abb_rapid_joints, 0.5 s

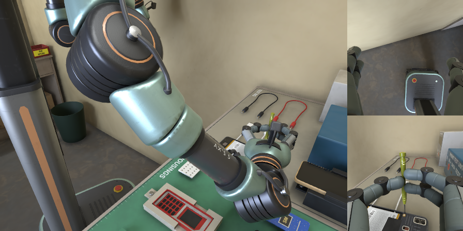R joints -20 43 54 -13 73 134, 384 -475 85, 84 55 -1, 55 -83 2, 0, tips 0 -10 130, 12 6 131, -12 6 131. L joints -4 2 129 1 -103 91, 441 241 160, 37 0 -93, 0 -100 0, 126, tips 0 75 145, 12 -74 147, -12 -74 147. Torso joints 794. Base. Camera -75 -741 398, 47 72 -51, 84 -55 0
T_ROB_R: MoveAbsJ [-20.0,43.2,53.5,-12.6,73.3,133.5], vmax, fine, tool0;
T_ROB_R: g_MoveTo 0.0;
T_ROB_R: Set_thumb [0.0,-9.9,129.7];
T_ROB_R: Set_index [11.5,6.4,131.2];
T_ROB_R: Set_middle [-11.5,5.9,131.1];
T_ROB_L: MoveAbsJ [-4.2,1.6,129.3,1.3,-103.3,90.9], vmax, fine, tool0;
T_ROB_L: g_MoveTo 126.1;
T_ROB_L: Set_thumb [0.0,75.1,145.4];
T_ROB_L: Set_index [11.5,-74.1,146.5];
T_ROB_L: Set_middle [-11.5,-74.1,146.5];
Set_torso [793.9];
Set_base [0.0,0.0,0.0];

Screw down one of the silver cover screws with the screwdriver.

T_ROB_R: MoveAbsJ [-18.7,42.6,51.8,-13.8,74.5,133.4], vmax, fine, tool0;
T_ROB_R: Set_thumb [0.0,7.1,117.7];
T_ROB_R: Set_index [11.5,-9.6,120.2];
T_ROB_R: Set_middle [-11.5,-12.1,115.2];
Set_base [-0.1,0.1,0.0];
